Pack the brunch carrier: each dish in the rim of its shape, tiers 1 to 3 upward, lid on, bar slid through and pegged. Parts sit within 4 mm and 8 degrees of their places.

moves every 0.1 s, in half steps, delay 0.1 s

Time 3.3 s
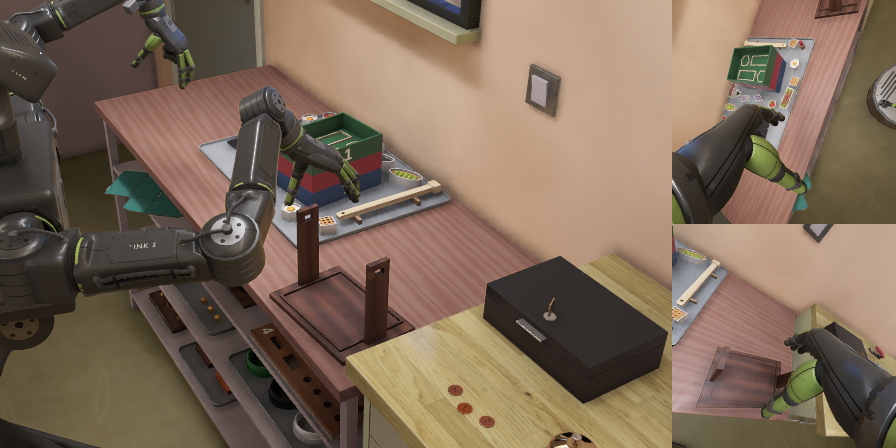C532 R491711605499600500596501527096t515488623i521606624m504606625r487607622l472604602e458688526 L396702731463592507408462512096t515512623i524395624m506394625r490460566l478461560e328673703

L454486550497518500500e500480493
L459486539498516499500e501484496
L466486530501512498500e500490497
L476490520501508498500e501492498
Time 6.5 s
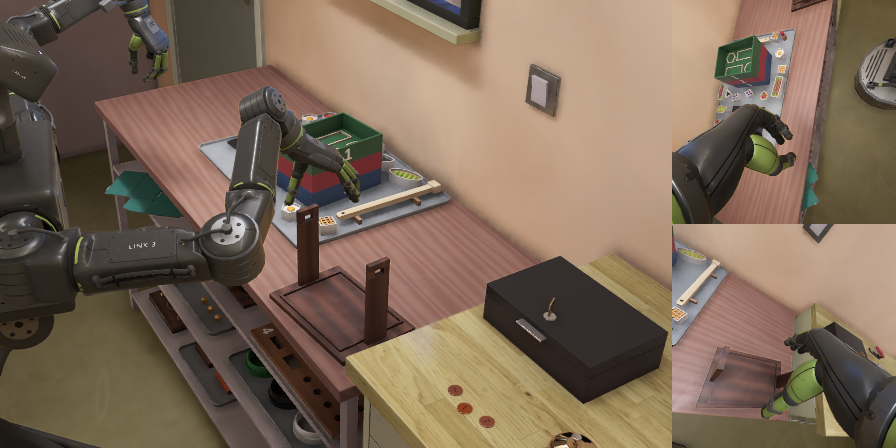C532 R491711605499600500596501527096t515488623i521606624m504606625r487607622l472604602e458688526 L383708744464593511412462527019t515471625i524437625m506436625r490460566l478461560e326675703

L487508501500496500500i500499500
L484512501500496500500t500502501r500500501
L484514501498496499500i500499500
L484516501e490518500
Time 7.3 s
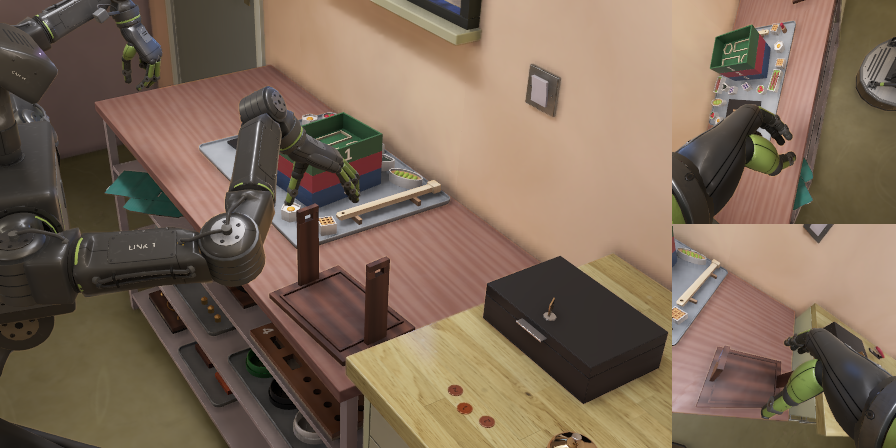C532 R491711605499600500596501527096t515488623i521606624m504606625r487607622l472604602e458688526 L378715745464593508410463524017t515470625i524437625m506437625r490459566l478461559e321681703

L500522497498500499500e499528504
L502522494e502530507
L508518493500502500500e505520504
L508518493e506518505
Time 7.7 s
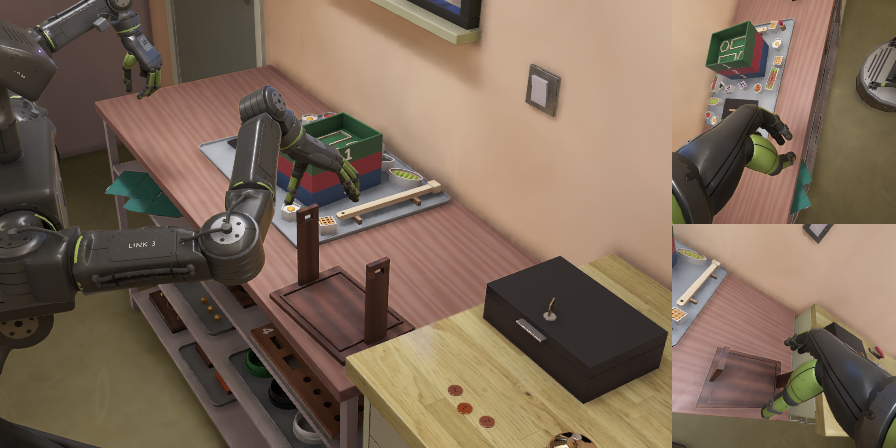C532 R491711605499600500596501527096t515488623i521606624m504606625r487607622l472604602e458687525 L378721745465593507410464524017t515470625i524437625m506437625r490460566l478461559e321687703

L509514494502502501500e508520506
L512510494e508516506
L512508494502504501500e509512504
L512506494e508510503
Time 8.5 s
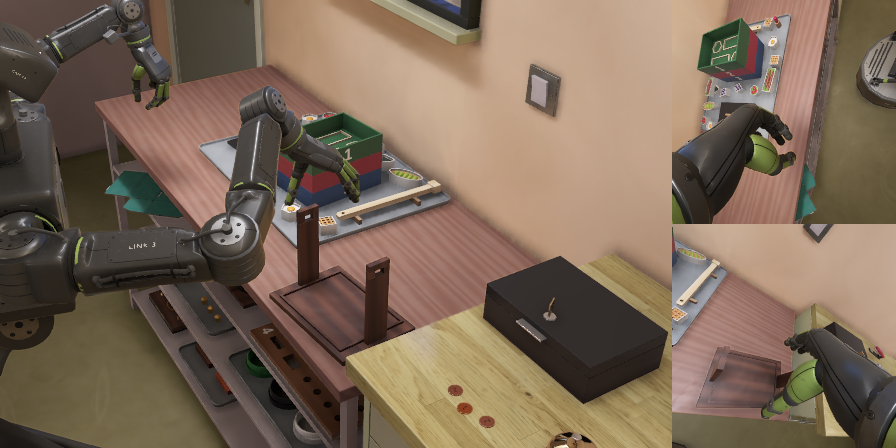C532 R491711605499600500596501527096t515488623i521606624m504606625r487607622l472604602e458688526 L383727743464593510411462527017t515470625i524437625m506437625r490460566l478461559e323692705

hold
hold
hold
B501501496
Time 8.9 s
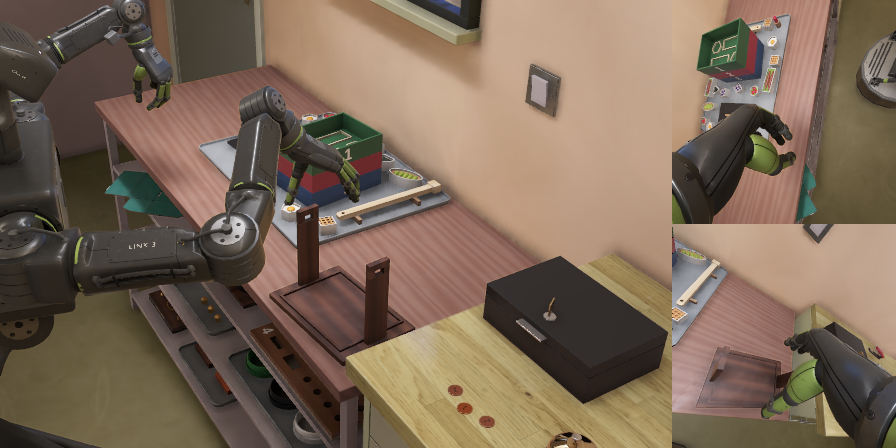C532 R491711605499600500596501527096t515488623i521606624m504606625r487607622l472604602e458688526 L383727743464593511412462527017t515470625i524437625m506437625r490460566l478461559e324693705

B504503487
B509506474
B514509461
L506500499 B518512449
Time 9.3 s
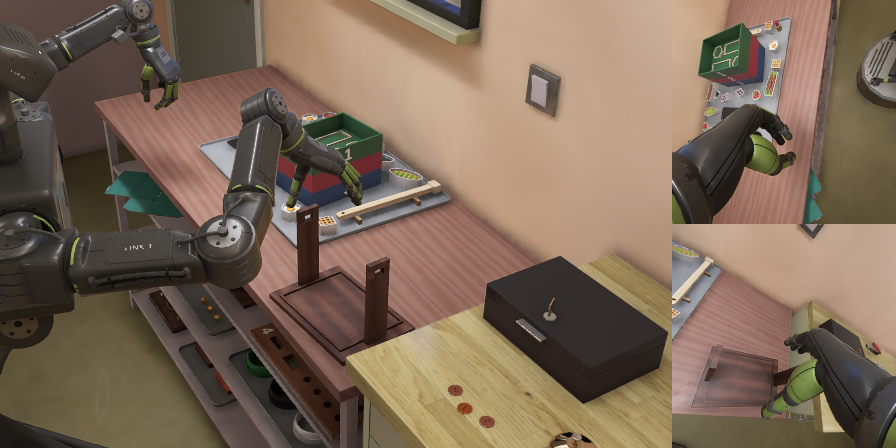C532 R493711601500600500597500523096t515488623i521606624m504606625r487607622l472604602e457688523 L391726744464593512412462530017t515470625i524437625m506437625r490460566l478461559e331693708

B521514440
B523515434
B525516429
B526516427
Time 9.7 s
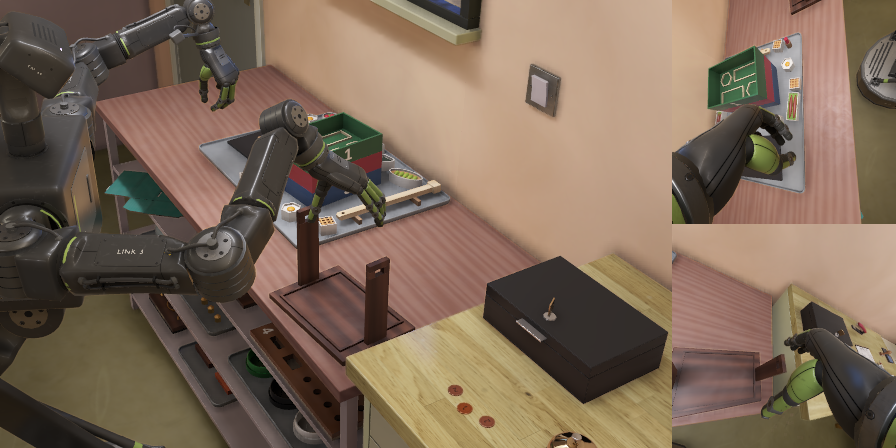C532 R504711584499600500600501505096t515488623i521606624m504606625r487607622l472604602e454688514 L428727743467593518419462546017t515470625i524437625m506437625r490460566l478461559e362693718

B525516427
B524515430
B523514434
B520513442
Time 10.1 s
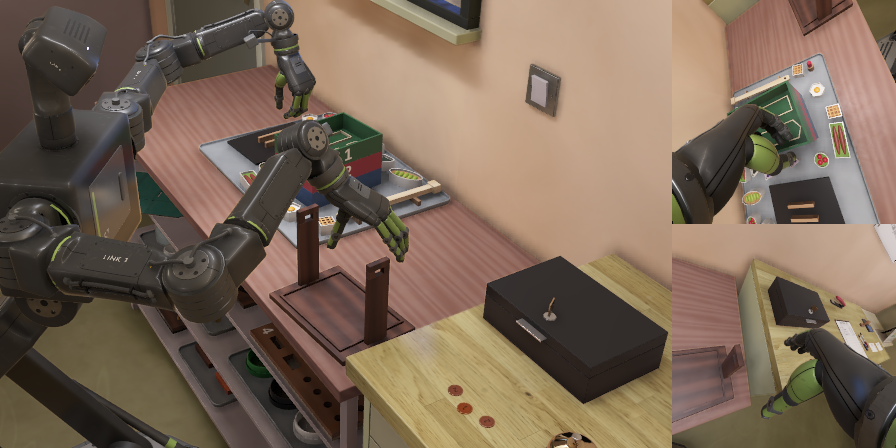C532 R511711560499600500599501483096t515488623i521606624m504606625r487607622l472604602e447688502 L474727731471593525432462562017t515470625i524437625m506437625r490460566l478461559e403692722

B516511451
B513509463
B509506475
B504503488
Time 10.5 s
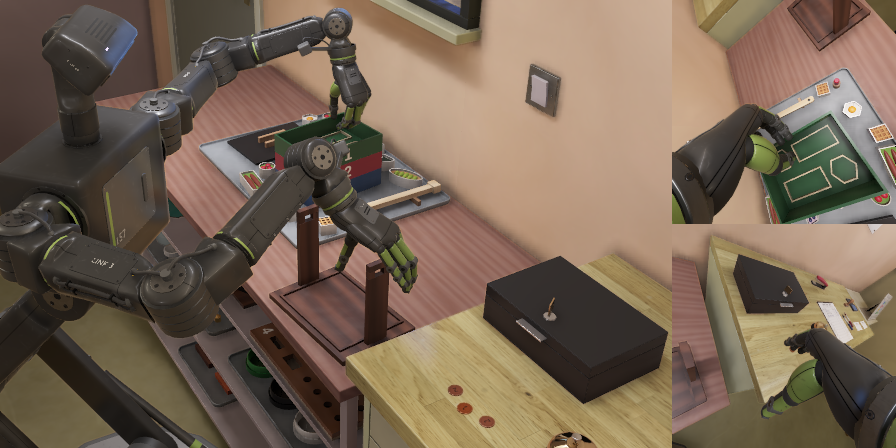C532 R513711542499600500595501468096t515488623i521606624m504606625r487607622l472604602e441688495 L502727717476592529442462572017t515470625i524437625m506437625r490460566l478461559e431692719

hold
hold
hold
hold
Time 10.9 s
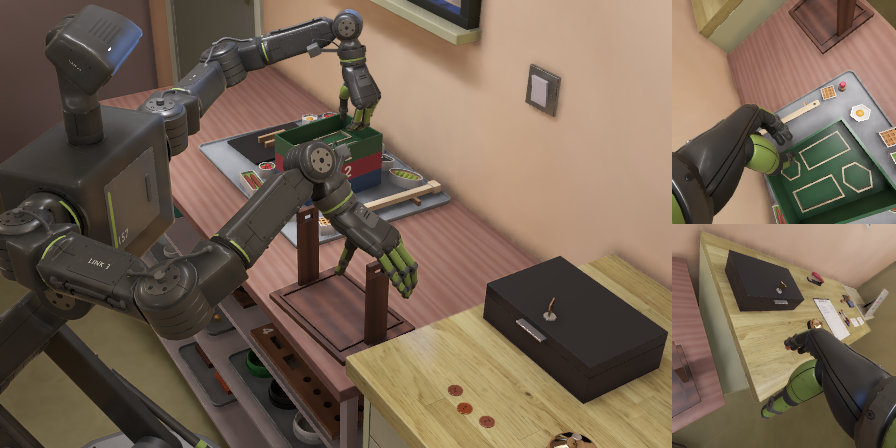C532 R513711540500600500594501466096t515488623i521606624m504606625r487607622l472604602e440688494 L506727715477593530444462573017t515470625i524437625m506437625r490460566l478461559e435692719

hold
hold
hold
hold
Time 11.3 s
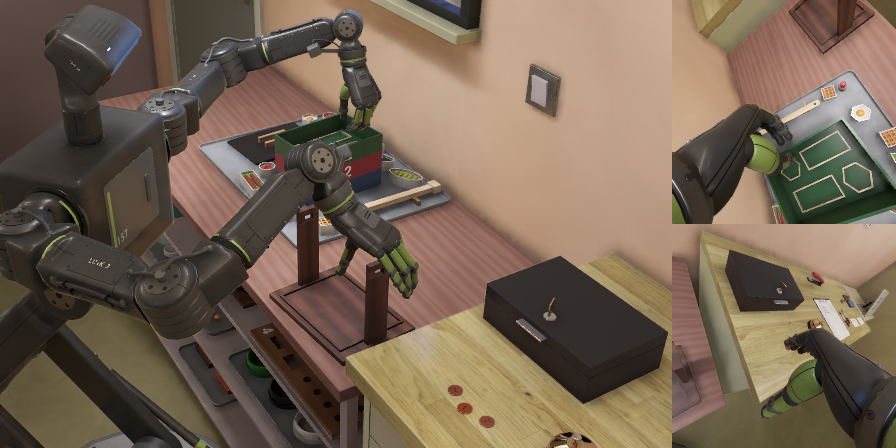C532 R514711540499600500594501466096t515488623i521606624m504606625r487607622l472604602e440688495 L506727715476593530444462573017t515470625i524437625m506437625r490460566l478461559e435693718

hold
hold
hold
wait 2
L497504500
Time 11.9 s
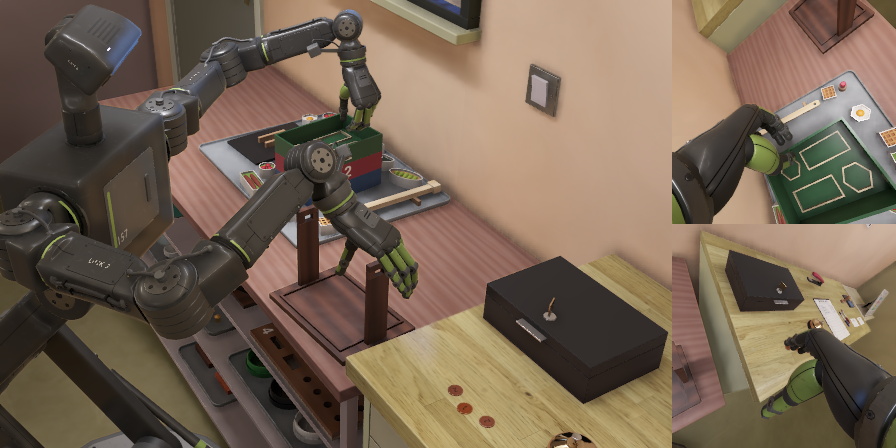C532 R513711540499600500594501466096t515488623i521606624m504606625r487607622l472604602e440688495 L506727715476593530444462573017t515470625i524437625m506437625r490460566l478461559e435692718

L499514502
L498524503
L496532502
L497536500
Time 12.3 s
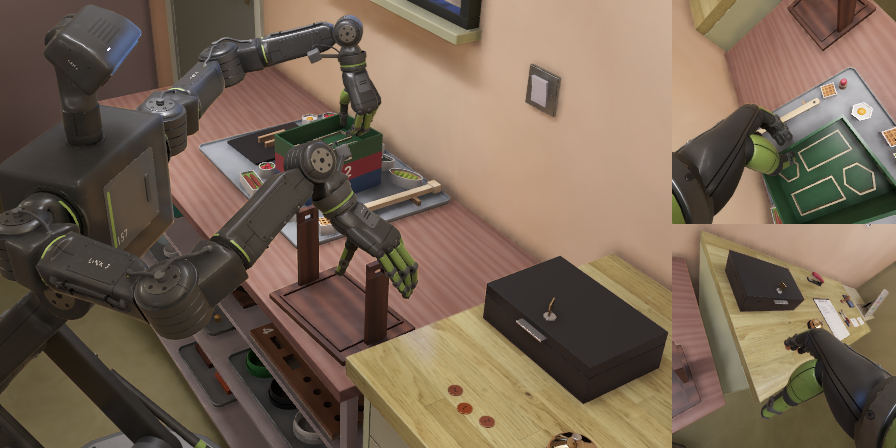C532 R513711540499600500594501466096t515488623i521606624m504606625r487607622l472604602e440688495 L506731716476592530444462573017t515470625i524437625m506437625r490460566l478461559e434692719

L498536499
L498538496
L497536498
L498532499
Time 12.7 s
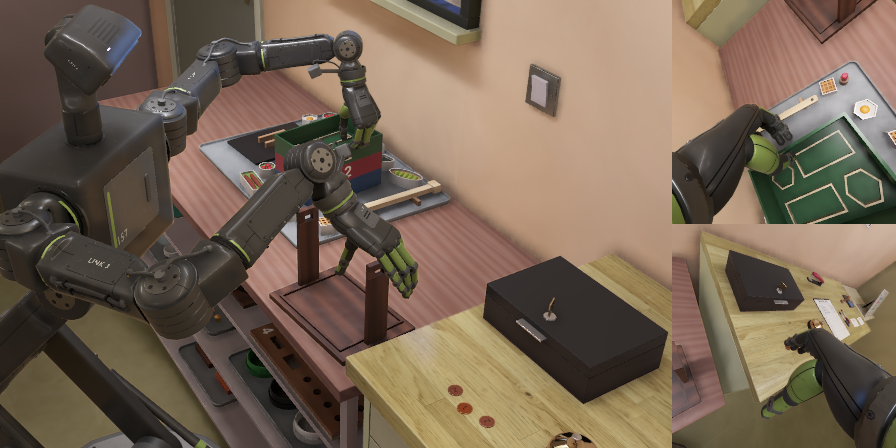C532 R513711540499600500594501466096t515488623i521606624m504606625r487607622l472604602e440688495 L506740716476592530444462573017t515470625i524437625m506437625r490460566l478461559e433692719

L498528499
L497518498
L496508499
L498502499
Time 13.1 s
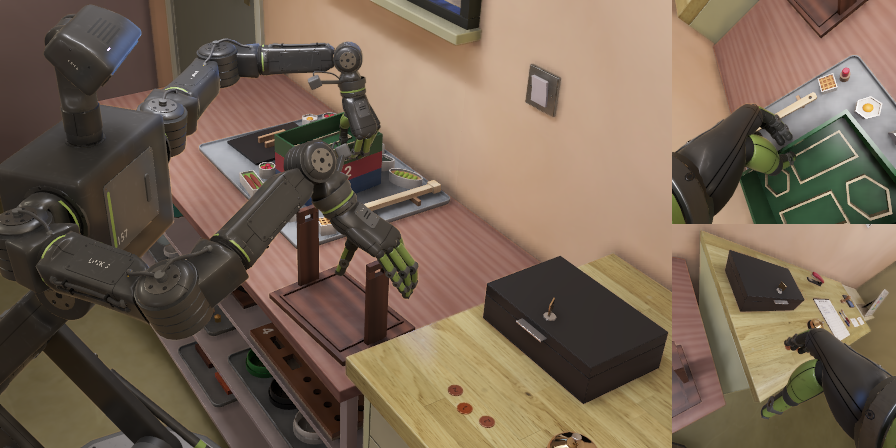C532 R513711540499600500594501466096t515488623i521606624m504606625r487607622l472604602e440688495 L506746716476592530444462573017t515470625i524437625m506437625r490460566l478461559e432692719

hold
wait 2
Lt500494500i500504500m500505500
hold
Lt500494500i500504500m500505500
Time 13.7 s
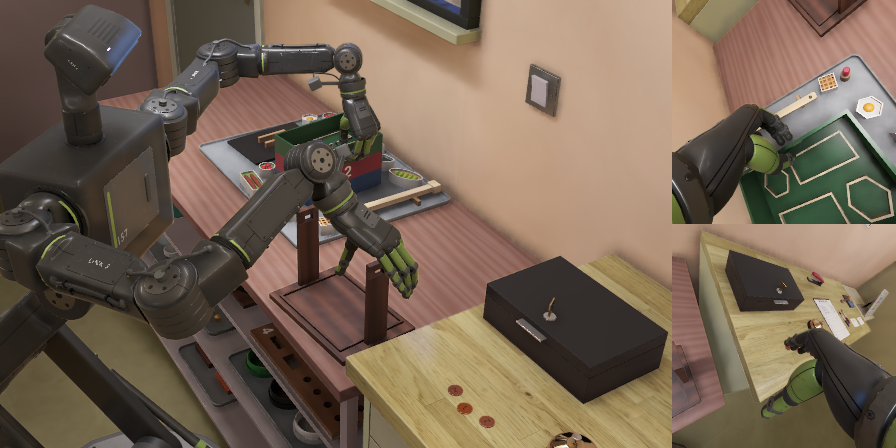C532 R513711540499600500594501466096t515488623i521606624m504606625r487607622l472604602e440688495 L506746716477593530444462573016t515469625i524438625m506438625r490460566l478461559e432692719

Lt500495500i500505500m500505500
Lt500495500m500505500
Lt500499500i500505500m500505500
Li500505500m500500499
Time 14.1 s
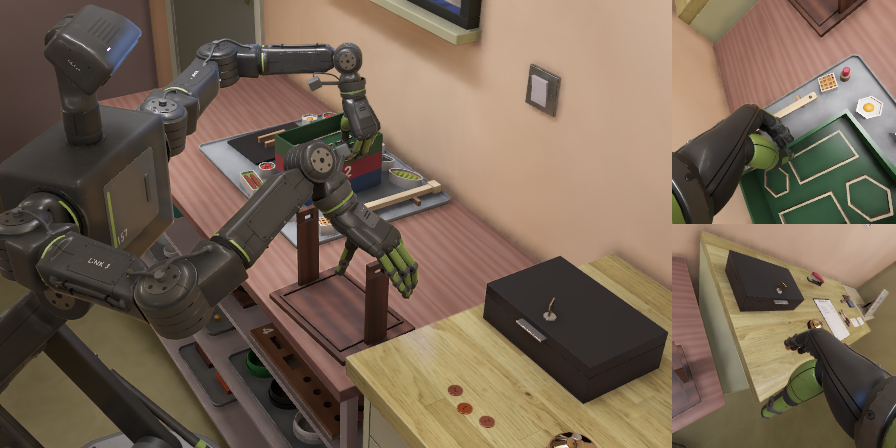C532 R513711540499600500594501466096t515488623i521606624m504606625r487607622l472604602e440688495 L506746716477593530444462573004t515463625i524444625m506444626r490460566l478461559e432692719

Lt500492498i499502499m500503498l501500500
Lt501484495i499503498m500505497r500500497l501500498
Lt502479492i498505497m500508496
Li498508497m500509496r500500497l501500497
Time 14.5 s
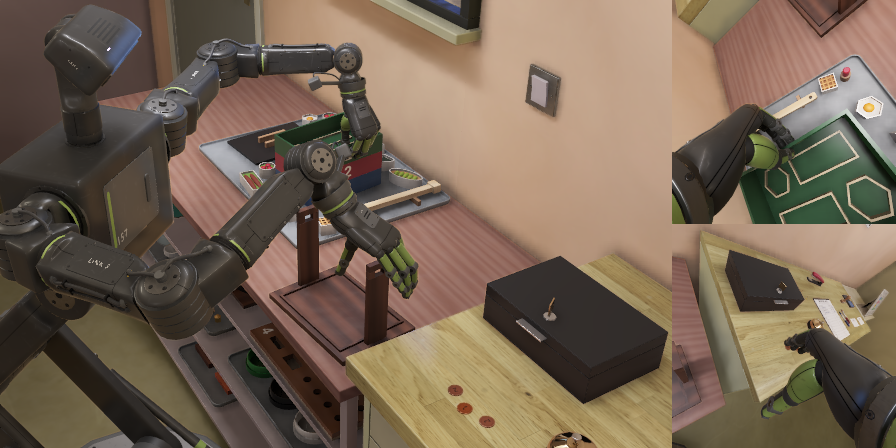C532 R513711540499600500594501466096t515488623i521606624m504606625r487607622l472604602e440688495 L506746716477593530444462573002t515462625i524445626m506445625r490460566l479461559e432692719

Lt502482493r500500497
Lr500500497l501499498
Lr500500497l500500498
hold
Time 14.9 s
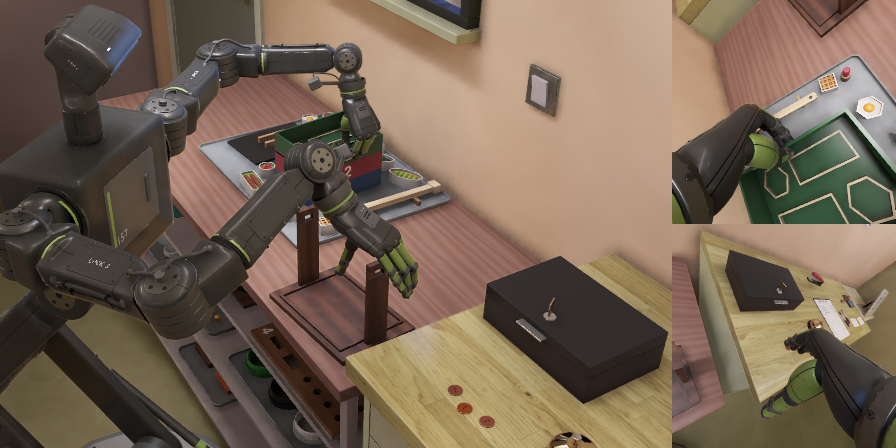C532 R513711540499600500594501466096t515488623i521606624m504606625r487607622l472604602e440688495 L506746716477593530444462573001t515461624i523445625m507445625r490460562l479460556e432692719

L496494499r500500497l500500498
L496486499
L498474499
L498464499m498510495r500499498l500499498
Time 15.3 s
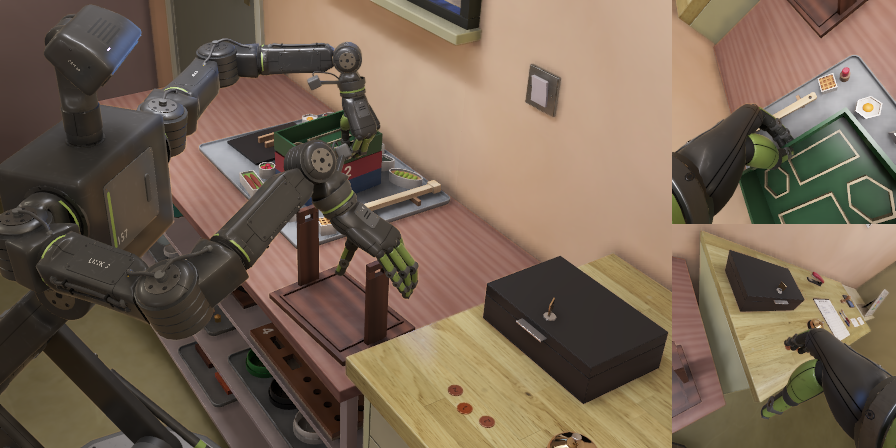C532 R513711540499600500594501466096t515488623i521606624m504606625r487607622l472604602e440688495 L506745716477593530444462573001t515461624i523445625m507445626r490460559l479460553e432692719

L497464498
L497472498
L498482499
L498490499502502501500t501483494m500509496r500499499l500499499
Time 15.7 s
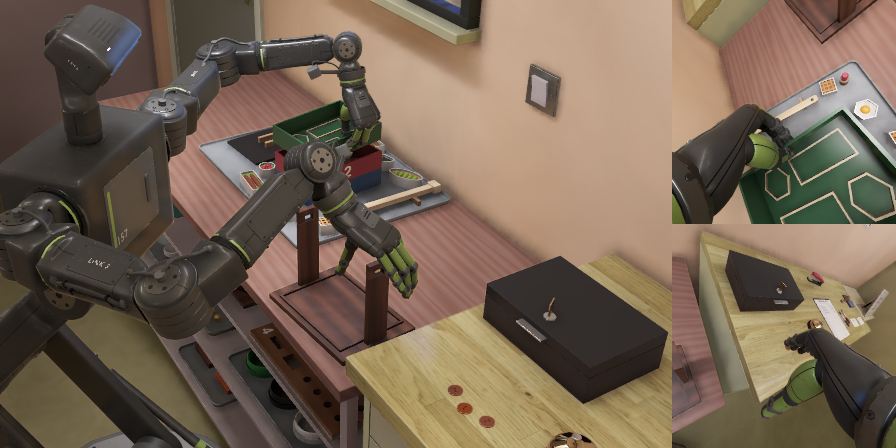C532 R513711540499600500594501466096t515488623i521606624m504606625r487607622l472604602e440688495 L506739716477593529444463574001t515461624i523445625m506445625r490459557l478459552e432692719

hold
hold
L497486498r499498499
L498474493500498500500
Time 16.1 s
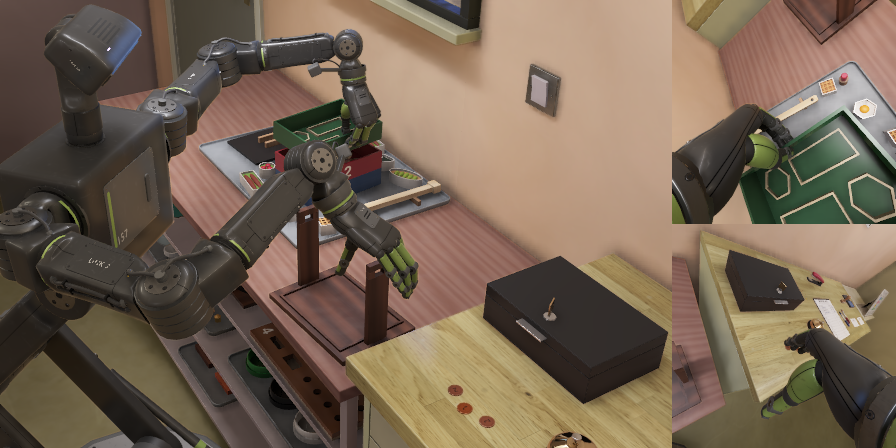C532 R513711540499600500594501466096t515488623i521606624m504606625r487607622l472604602e440688495 L506738716477593530444462574001t515461625i523445625m506445625r490458556l478458551e433692719

L504464481500494500500
L510456465502488501500
L514456446502482501500
L517460429500476500500
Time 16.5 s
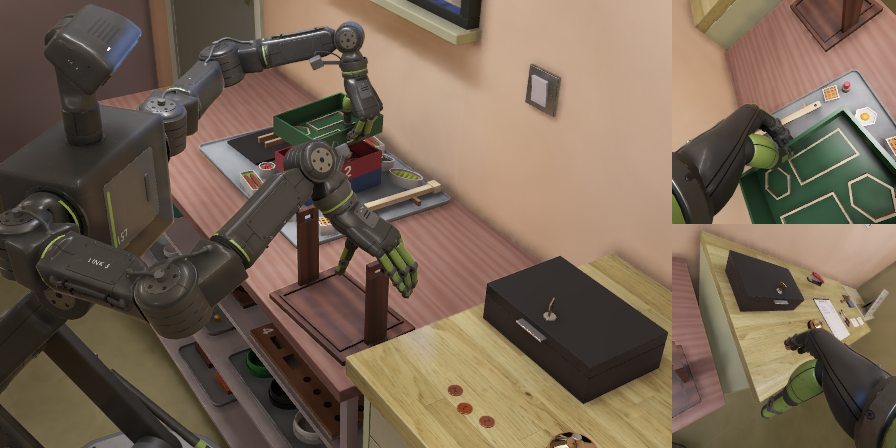C532 R513711540499600500594501466096t515488623i521606624m504606625r487607622l472604602e440688495 L507732712475593529441462571001t515461625i523445625m506445625r490457556l478458551e435692719

L521464416500472500500
L522468412500470500500
L520470411500470500500
L519470410500468500500
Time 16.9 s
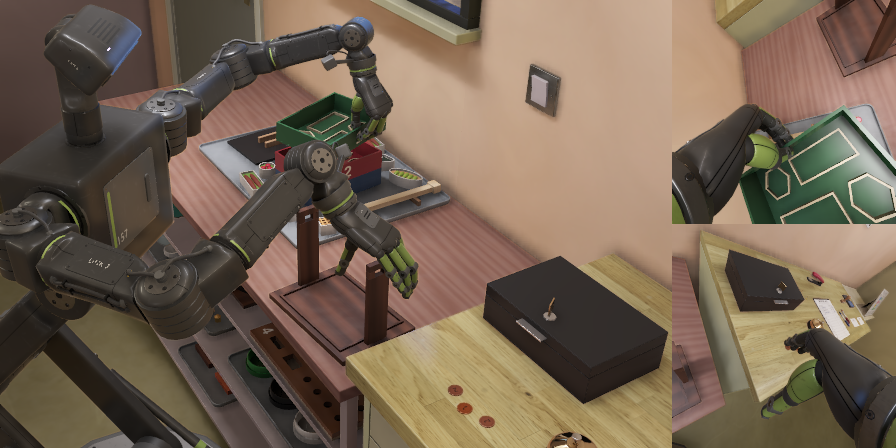C532 R513711540499600500594501466096t515488623i521606624m504606625r487607622l472604602e440688495 L513724695470593523428463558001t515461625i523445625m506445625r490457556l478458551e442693716

L514468409498468499500
L512468409498468499500
Re502500504 L506468410500468500500e544492473
L500468408500468500500
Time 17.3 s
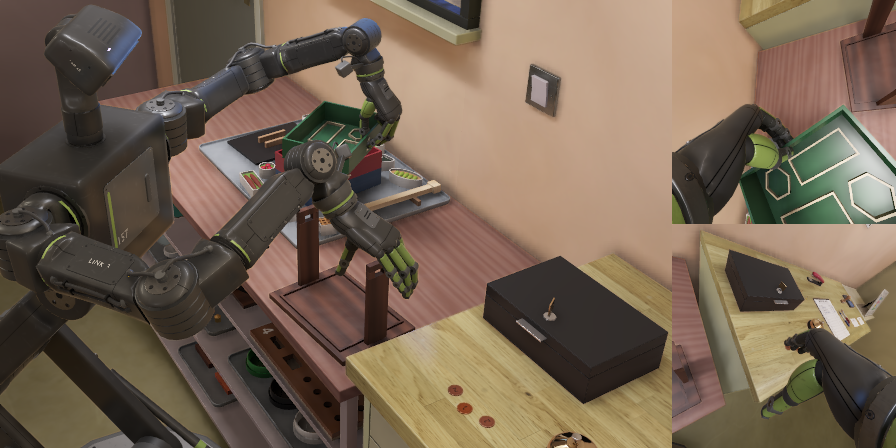C532 R513711540499600500594501466096t515488623i521606624m504606625r487607622l472604602e440688495 L517718675467593515415464539001t515461625i523445625m506445625r490457556l478458551e452693711

L495472408498466499500
L491478407497466500500
L485484408499466502500
L480488409500466500500
